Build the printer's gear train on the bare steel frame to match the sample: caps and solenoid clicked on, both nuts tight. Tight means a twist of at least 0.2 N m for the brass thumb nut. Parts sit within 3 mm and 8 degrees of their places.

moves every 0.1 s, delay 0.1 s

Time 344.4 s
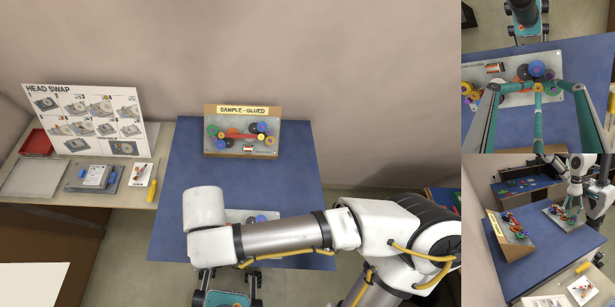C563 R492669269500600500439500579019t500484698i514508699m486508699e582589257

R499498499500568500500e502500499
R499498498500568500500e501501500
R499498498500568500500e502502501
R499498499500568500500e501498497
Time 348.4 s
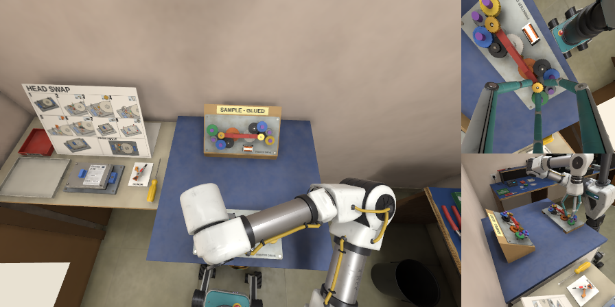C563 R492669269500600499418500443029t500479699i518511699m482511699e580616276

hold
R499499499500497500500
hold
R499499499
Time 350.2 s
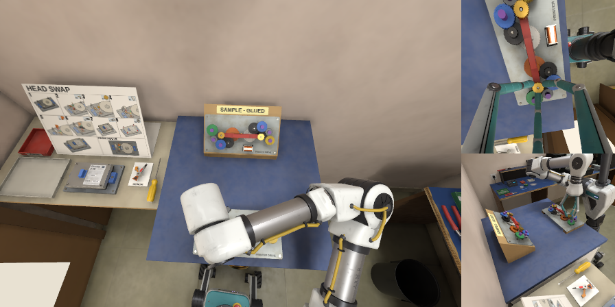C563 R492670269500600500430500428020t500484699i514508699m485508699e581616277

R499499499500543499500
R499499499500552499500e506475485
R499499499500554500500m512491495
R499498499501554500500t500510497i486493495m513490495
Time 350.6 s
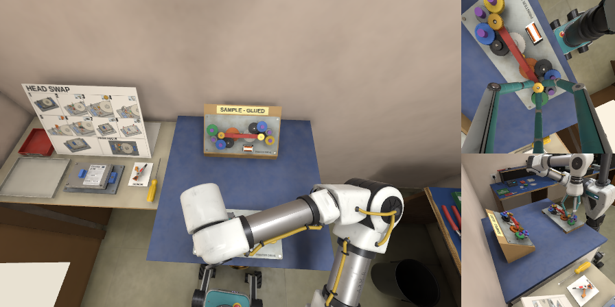C563 R492670269500600500404500471020t500484698i515507699m486509699e582608272

R499499499500554500500i485493495
R499499499500554500500t500511496i484493494m514489494e505476482
R499499499500545500500m513489494
R499498499500527500500
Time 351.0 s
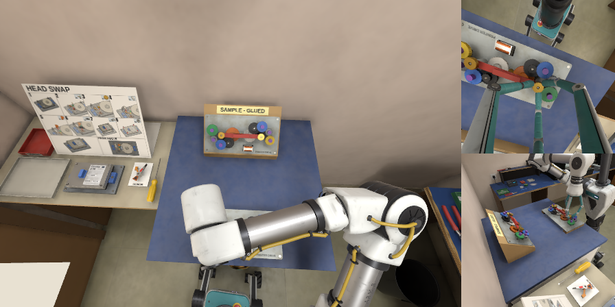C563 R492670269500600500407500536019t500484698i515508699m486509699e583599266

hold
Rt500509497i487493495m512490495
hold
hold
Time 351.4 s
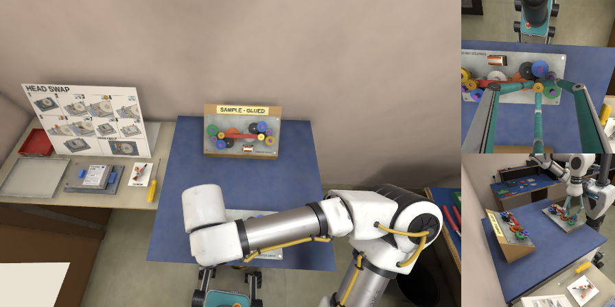C563 R492669269500600500413500550021t500483698i515508699m485509699e583598265

hold
Rt500507498i489495497m508493497
Rt500502499i496498499m503498499
Rt500499500i501500500m499500500
Rt500499500i501501500m499500500
Rt500498500i501501500m498501500
Ri501501500
hold
Ri501501500m499500500
R499499499501498500500t500499501i501501500m498501500
R499499499501487500500t500498501i501501500
R499499499500476500500i501501500
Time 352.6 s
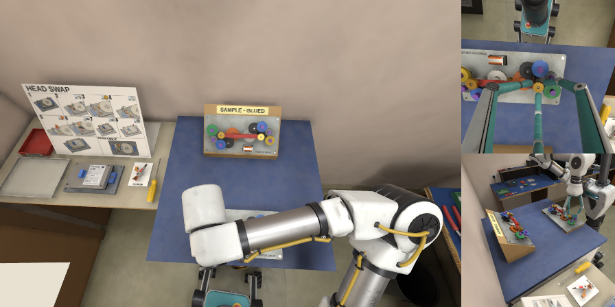C563 R492669269500600500411500546028t500480699i518510699m482511699e583599265

R499500499500478500500
R499500499500487500500t500499500i501501500
R499499499
hold
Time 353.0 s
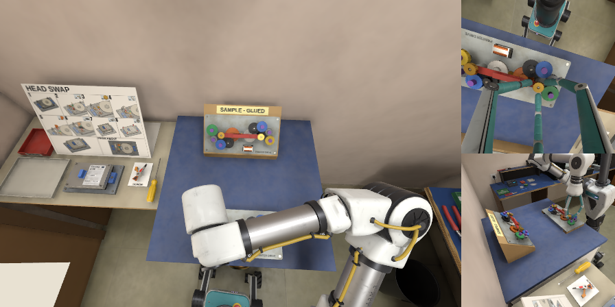C563 R492669269500600500404500528030t500478699i519511699m481511699e583602268

hold
Rt500502500i498499500m502498500
Rt500504500i496498500m504497500
Rt500504500
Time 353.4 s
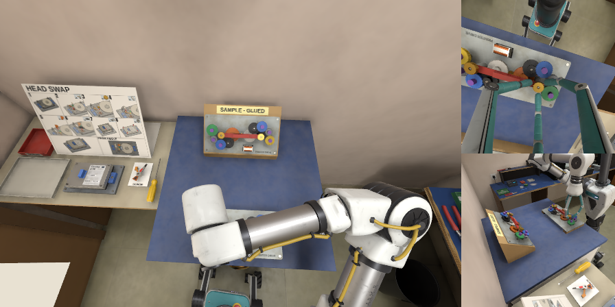C563 R492669269500600500404500528026t500480699i517510699m483510699e583602268

Rt500504500i496498500m504498500
Rt500502499i497498499m503498499
Rt500512496i483491494m517490494
Rt500523491i470483486m530483486
Rt500528488i464479481m537479481
Ri464480481m536481481
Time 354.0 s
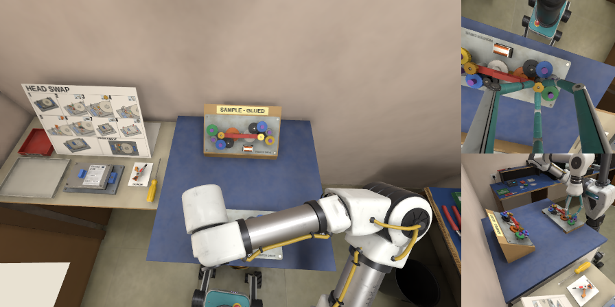C563 R492669269500600500404500528018t500485698i515507699m486507699e583602268

Ri463481481
Rt500525490
hold
hold
Rm537483481
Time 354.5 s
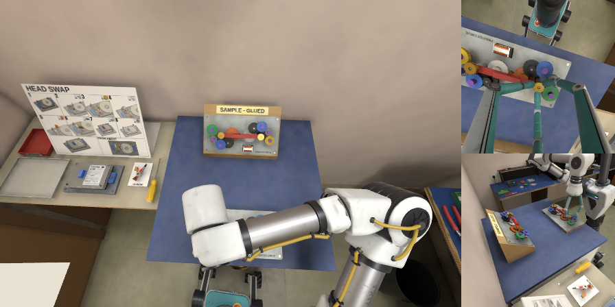C563 R492669269500600500404500528018t500486697i515508699m486507699e583602268

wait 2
R498499499500508499500
R498499499500516499500e502492494
R498499499500521500500
R498499499500521500500
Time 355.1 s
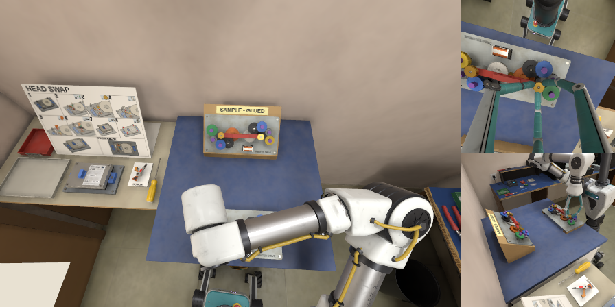C563 R492670269500600500408500538018t500485697i515507699m486507699e583600266

R498499499500515500500i462482481m537483482
hold
hold
hold
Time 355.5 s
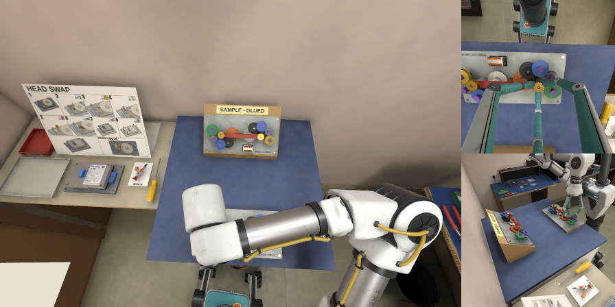C563 R492670270500600500415500553018t500485697i516507699m487507699e583598265

R498498499500508500500i461483480
R499498499500516500500
R499498499500522500500
R498499499500522500500e501490491
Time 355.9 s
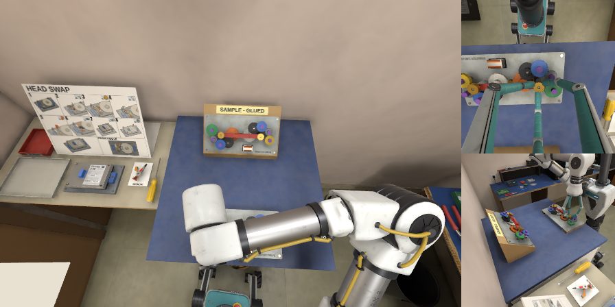C563 R492670269500600500422500562018t500486697i516508699m487508699e583597264

R498499499500515500500
Rt500524491i461484481
hold
hold
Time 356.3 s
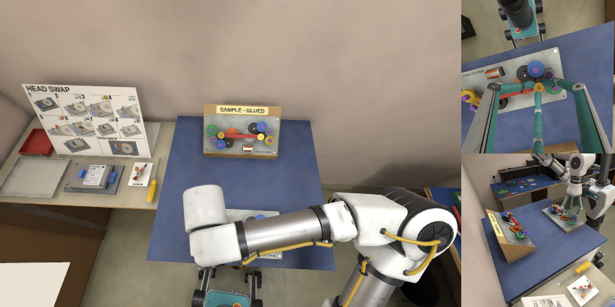C563 R492670269500600500433500574018t500486697i516508699m487508699e583594262

R498498499500508499500
R499499499500516499500
R498499499500521500500i460485480m537483481
R499499499500521500500
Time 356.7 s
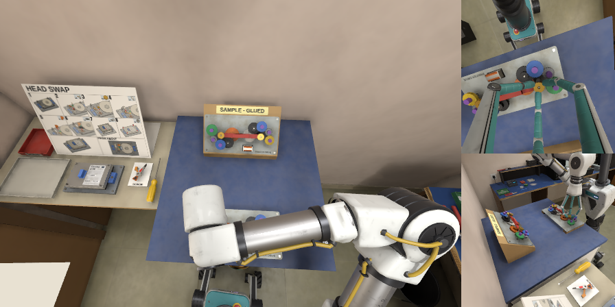C563 R492670269500600500442500582018t500486697i516508699m487508699e582592260

R499498500500515500500
hold
hold
hold
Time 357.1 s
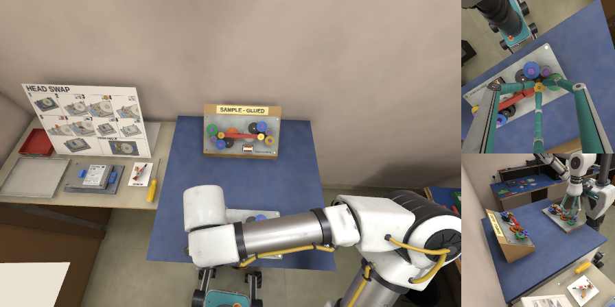C563 R492670269500600500456500590018t500486697i516508699m488509699e582591259

R498499499500505500500t500523491i458486480m536481481
R499499499500511500500
R499498499500515500500e502493492
R499498500500515499500
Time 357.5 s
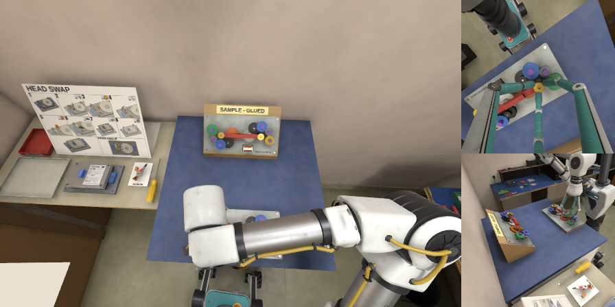C563 R492670269500600500463500593018t500486697i516507699m487510699e582589258

R499498500500510499500t501522492i457488480m535478481
hold
Rt501522492i456491480m533476481
hold
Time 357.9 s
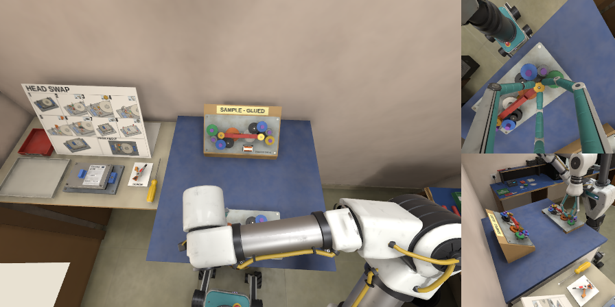C563 R492669269500600500474500597018t500486697i517505699m489511699e582588256

Rt501522492i455492480m533475481
R499499500501501500500
R499499499501506500500t501522492i455493479m534475480e504506504
R499499499500511500500t501523491i457487479m533476481e505509507
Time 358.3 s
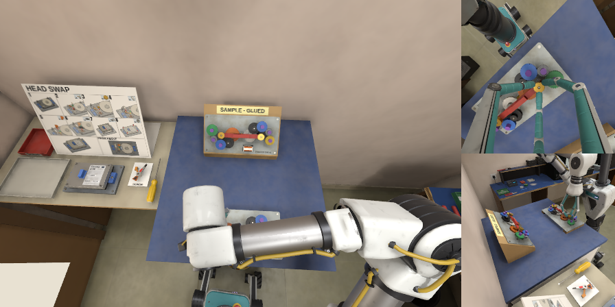C563 R492669269500600500475500597018t500485698i512513699m487509699e582588256

R500499499500514500500t501523491i463481480m535478481
R495497500500514501500t501523492i497481497m531494487
R495498502500510500500t500518494i508487504m518501495
Rt500512497i514491506m511504499
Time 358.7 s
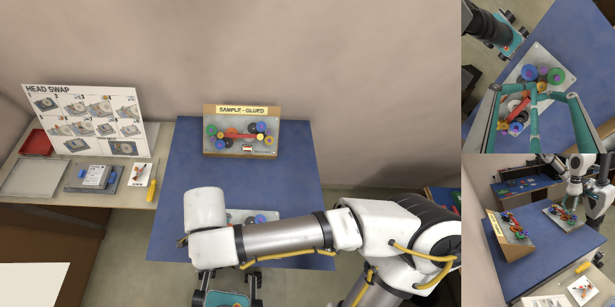C563 R492670269500600500490500600013t500489697i482505688m496492693e581588257

Rt500508498i515494505m507507501
Rt500506498i515497504m503509502
Rt500504499i516498505m501511503
R496500501t500504499i514503505m499511503
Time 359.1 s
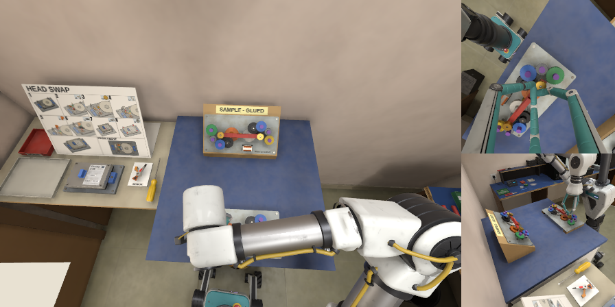C563 R492669269500600500493500600009t500487698i490505692m495492694e581588257

Rt500501500i516504506m497512504
Rt500496500i522507507m491516505
Rt500492501i525509508m487518506
Ri526509508m487519506
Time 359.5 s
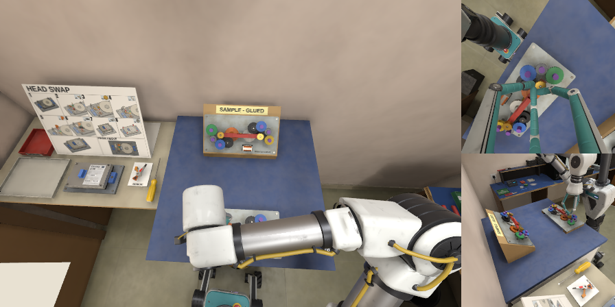C563 R492669269500600500493500600011t500483699i499506693m487500697e581588257

R497503500500500500500i526508507m490514503
Ri529508508m497504500
Ri531509508m500500499
Ri532509508m502498499
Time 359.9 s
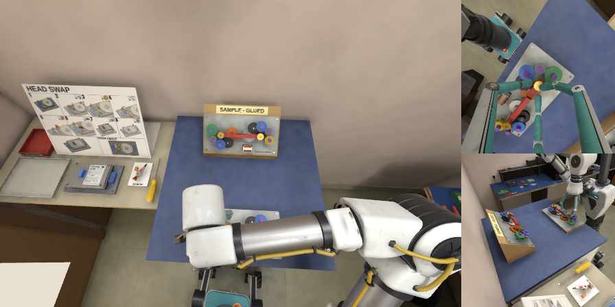C563 R492668269500600500494500600023t500479700i506507694m479512700e581588257

R497502499i534510509
R497500499i534511508
R497495499i531512508m501500500
R498489499i503503501
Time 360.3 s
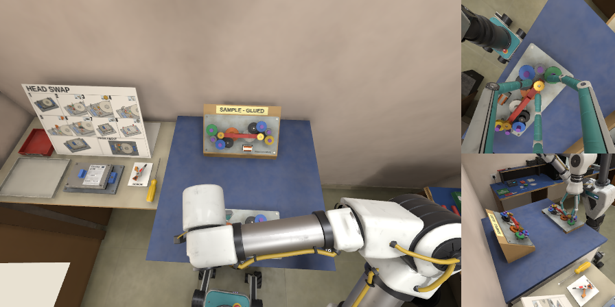C563 R492668269500600500494500600044t500479700i539516703m480511699e581588256

R499487498i485496498
R500492498i480493497
Ri486495497
hold
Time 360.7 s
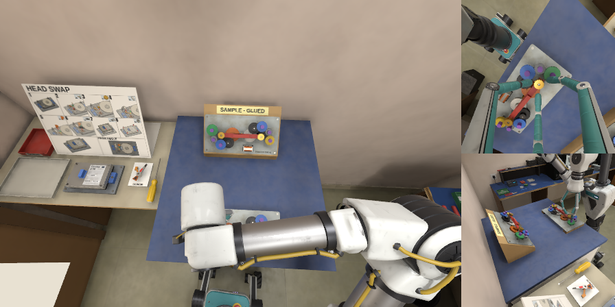C563 R492665269500600500493500600032t500479700i522512700m481511699e582587256

hold
R498500499i499500500
R498502500500497500500
R498502500500480500500
R498501500501462500500
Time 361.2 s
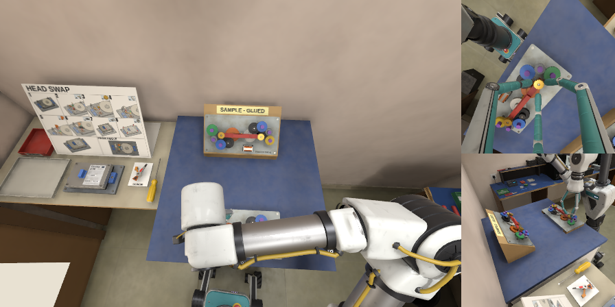C563 R492665269500600500487500599031t500479700i519511700m481511699e582588257

R499500499501448500500e503526522
R499500499500447500500
R499500499500462500500
hold
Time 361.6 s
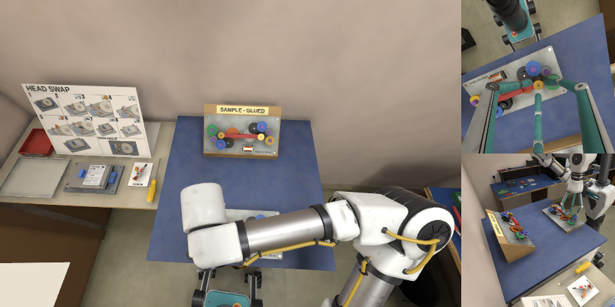C563 R492666269500600500434500575031t500479700i519511700m481511699e583597264

R499499499
R498499498500499499500
hold
hold
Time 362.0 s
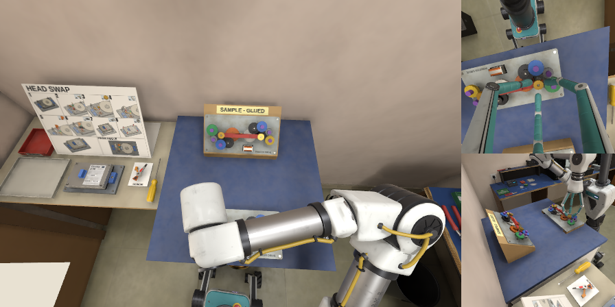C563 R492666269500600500430500571031t500479700i519511700m481511699e583597265

R499499499
R499500499
R499506499
R499511500
R499510500
